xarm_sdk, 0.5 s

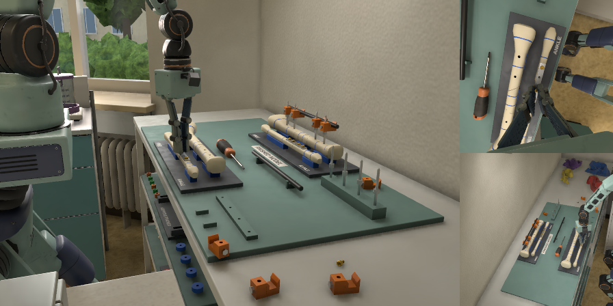R 347 120 78, 1 0 -100, -89 -46 0, 8. Base. Camera 130 -842 357, 32 90 -29, 94 -34 0
arm.set_servo_cartesian([347.4, 120.3, 78.1, -179.8, -0.3, -62.4])
arm.set_gripper_position(49)
base.move(0.0, 0.0, 0.0)

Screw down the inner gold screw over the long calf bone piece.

arm.set_servo_cartesian([346.8, 120.5, 77.9, -179.7, 0.0, -127.3])
arm.set_gripper_position(34)
base.move(-0.1, 0.1, 0.0)
